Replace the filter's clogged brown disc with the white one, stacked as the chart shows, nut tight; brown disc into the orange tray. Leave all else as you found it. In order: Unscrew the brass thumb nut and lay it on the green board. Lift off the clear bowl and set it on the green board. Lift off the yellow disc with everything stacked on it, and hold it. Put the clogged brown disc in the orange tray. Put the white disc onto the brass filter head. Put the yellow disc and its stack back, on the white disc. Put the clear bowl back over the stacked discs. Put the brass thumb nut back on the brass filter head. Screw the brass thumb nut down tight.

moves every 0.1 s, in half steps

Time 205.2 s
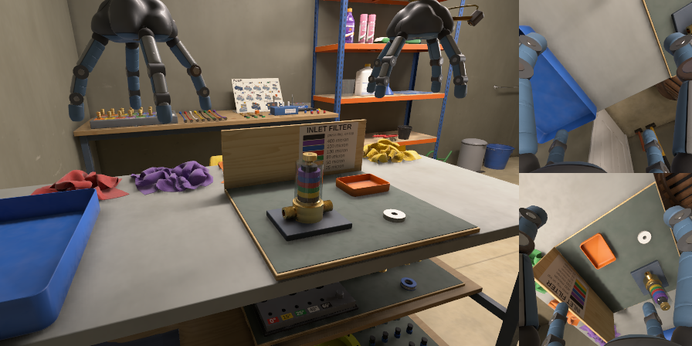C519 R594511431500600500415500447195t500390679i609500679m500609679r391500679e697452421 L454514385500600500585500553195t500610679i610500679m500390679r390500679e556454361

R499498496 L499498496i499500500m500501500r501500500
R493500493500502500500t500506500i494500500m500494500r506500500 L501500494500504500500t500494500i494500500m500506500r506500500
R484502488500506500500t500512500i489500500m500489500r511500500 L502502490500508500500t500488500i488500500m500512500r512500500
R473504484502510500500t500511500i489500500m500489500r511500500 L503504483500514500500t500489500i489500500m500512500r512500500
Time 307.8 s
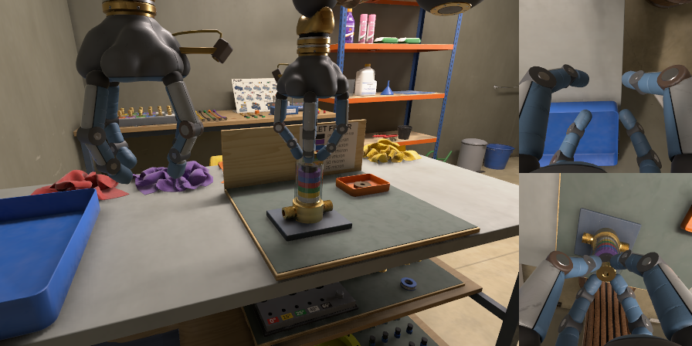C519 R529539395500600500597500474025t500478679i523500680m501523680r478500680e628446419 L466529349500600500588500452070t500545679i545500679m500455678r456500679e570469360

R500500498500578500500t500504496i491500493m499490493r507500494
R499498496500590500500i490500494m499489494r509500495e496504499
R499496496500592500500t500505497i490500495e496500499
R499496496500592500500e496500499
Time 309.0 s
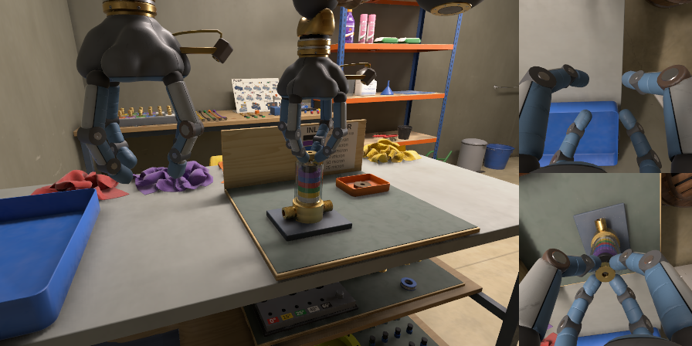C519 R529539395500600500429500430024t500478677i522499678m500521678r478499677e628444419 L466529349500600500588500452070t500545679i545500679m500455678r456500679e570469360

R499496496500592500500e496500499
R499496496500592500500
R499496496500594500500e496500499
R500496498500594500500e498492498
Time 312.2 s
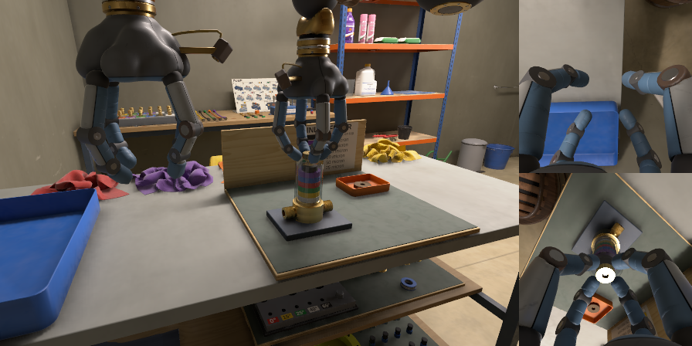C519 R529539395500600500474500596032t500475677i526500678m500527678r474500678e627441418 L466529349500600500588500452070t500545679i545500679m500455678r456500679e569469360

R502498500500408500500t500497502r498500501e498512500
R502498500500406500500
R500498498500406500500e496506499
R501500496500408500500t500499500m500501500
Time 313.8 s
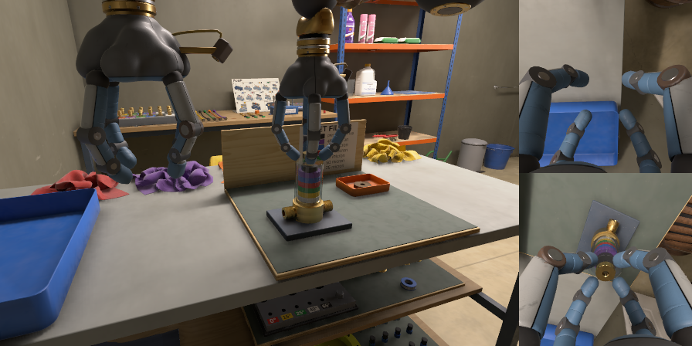C519 R529539395500600500501500400038t500471679i528500679m500529679r472500679e628445419 L466529349500600500588500452070t500545679i545500679m500455678r456500679e569469360

R500498498500406500500e500506500
R502498498500408500500
R502498498500408502500e500504500
R501500496500408502500
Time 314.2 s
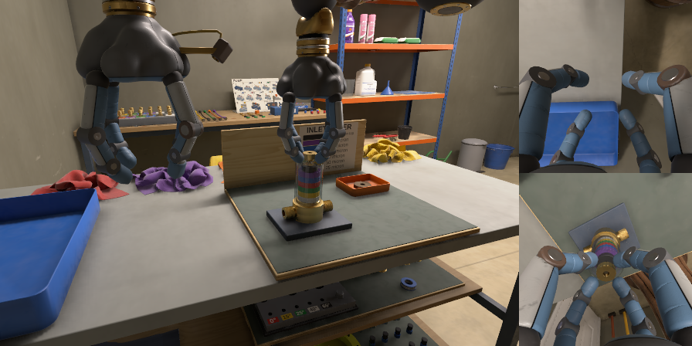C519 R529539395500600500567500426038t500471679i528500679m500529679r472500679e628446419 L466529349500600500588500452070t500545679i545500679m500455678r456500679e569469360

R502498498500406500500e496506499
R500498498500406500500
R500498498500420500500e496506499
R502498498500456500500
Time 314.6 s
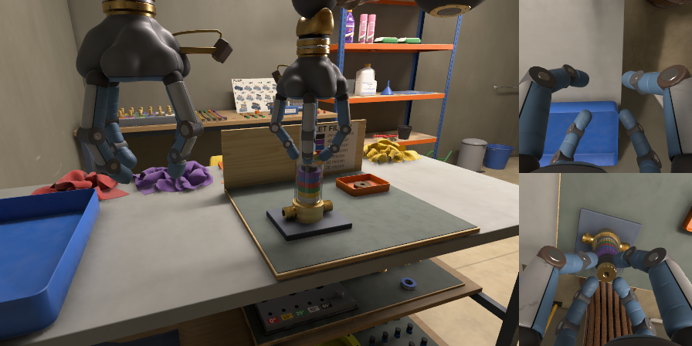C519 R529539395500600500599500485038t500471679i528500679m500529679r472500679e628446419 L466529349500600500588500452070t500545679i545500679m500455678r456500679e569469360

R502498498500486500500
hold
hold
R502498498500508502500t500504500i497500500m500496500r504500500
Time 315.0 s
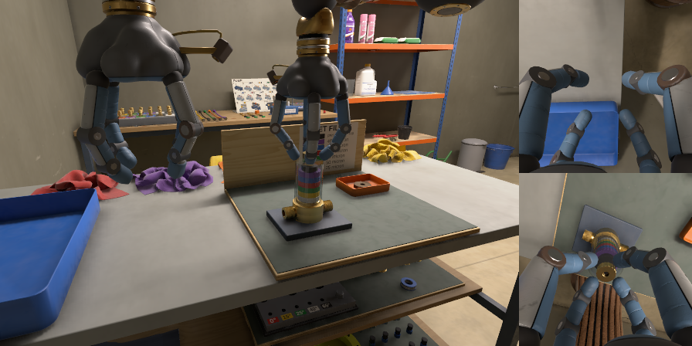C519 R529539395500600500600500491038t500471679i528500679m500529679r472500679e628446419 L466529349500600500588500452070t500545679i545500679m500455678r456500679e569469360

R502498498500516502500t500509500i491500500m500491500r510500500
R502498498500530500500t500512500i488500500m500488500r512500500
R500498498500548500500t500502499i497500499m500497499r504500498
R499500496500570500500t500503497i494500496m500494496r506500496e496500499
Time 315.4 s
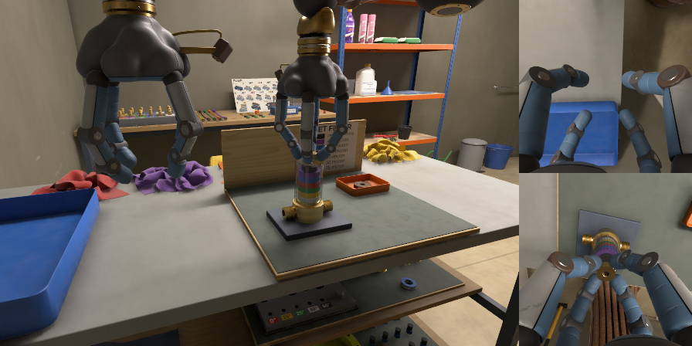C519 R529539396500600500595500468025t500479680i523500680m500523680r479500680e629447419 L466529349500600500588500452070t500545679i545500679m500455678r456500679e569469360

R501500496500586500500t500506495i489501492m499489492r510500493
R502498498502592500500e496500499
R500498498500594500500m499491495e491498497
R500496498500594500500i490502495m500492496
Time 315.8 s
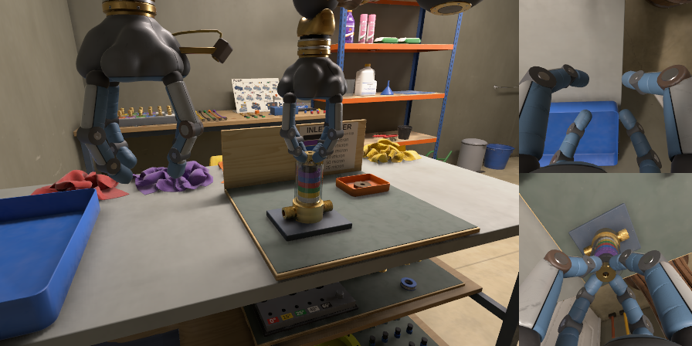C519 R529539395500600500560500420022t500479678i522499678m500521677r480500678e628446419 L466529349500600500588500452070t500545679i545500679m500455678r456500679e570468360

R501496496500594500500r508499496e496504499
R501496496500594500500m499492496e496502499
R501496496500594500500e496500499
R501496496500594500500e496500499
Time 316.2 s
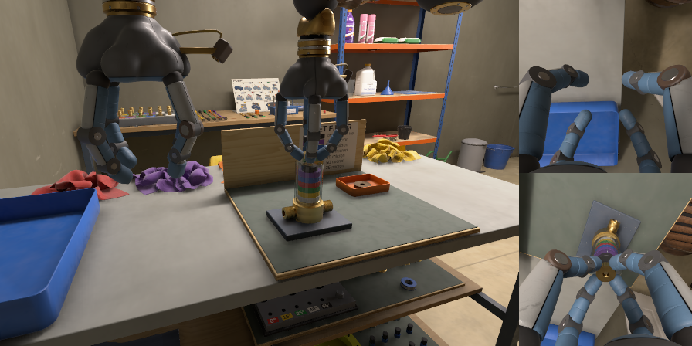C519 R529539396500600500483500402022t500479678i522499678m500521677r480500678e628445419 L466529349500600500588500452070t500545679i545500679m500455678r456500679e570468360

R501496496500592500500e496502499
R499496496500592500500e498498498
R499496496500594500500
R499496496498594500500e496502499
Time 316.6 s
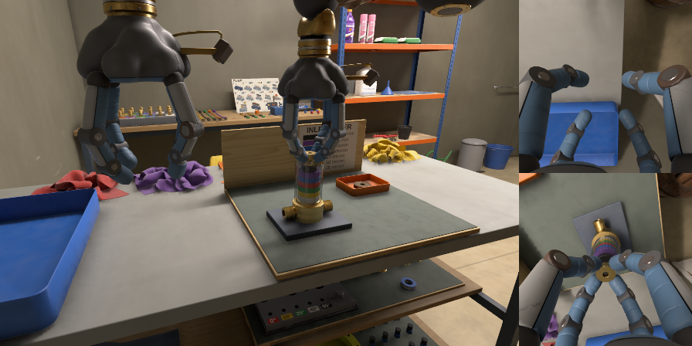C519 R530539396500600501422500437022t500479678i521499678m500521677r480500678e628445419 L466529349500600500588500452070t500545679i545500679m500455678r456500679e570469360

R499496496498594500500
R499496496500594500500e496502499
R499496496500594500500e496500499
R499496496500594500500e498494498
